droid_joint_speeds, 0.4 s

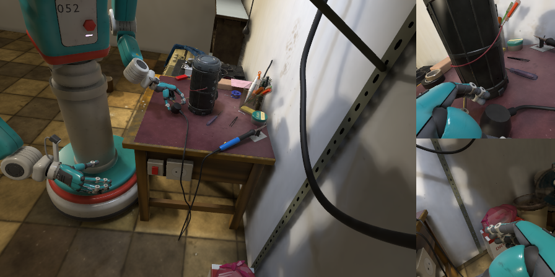R joints 30 36 -70 54 23 41 93, 329 -94 454, 8 94 -34, 100 -8 0, 63, tips 10 -8 81, 14 69 82, 3 70 83, -8 70 80, -19 69 68. L joints -27 12 -14 116 -59 -64 144, 224 217 487, 62 6 -78, 0 -100 -7, 49, tips 10 -1 82, 15 -61 83, 4 -60 83, -7 -26 43, -14 -25 39. Torso joints 97. Camera 749 -223 928, -49 59 -64, 69 71 14

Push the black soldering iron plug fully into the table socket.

[0.00, 0.00, 0.00, 0.00, 0.00, 0.00, 0.00, 0.00, 0.000, 0.000, 0.000, 0.000, 0.000, 0.000, 0.000, 0.000, 0.000, 0.000, 0.000, 0.000, 0.000, 0.000, 0.000, 0.04, -0.01, 0.00, -0.08, -0.01, 0.03, 0.04, 0.22, 0.000, 0.000, 0.000, 0.000, 0.000, 0.000, 0.000, 0.000, 0.000, 0.000, 0.000, 0.000, 0.000, 0.000, 0.000, 0.000]
